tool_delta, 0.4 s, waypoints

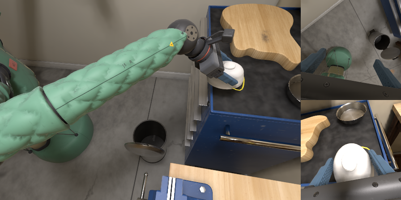R 227 404 358, 79 61 -6, -7 0 -100, 79. L -288 251 896, 0 100 0, 57 0 -82, 110. Camera 1466, -6 84 54, 100 7 0

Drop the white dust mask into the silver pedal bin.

R390483398500497500499 L500500500500500500500
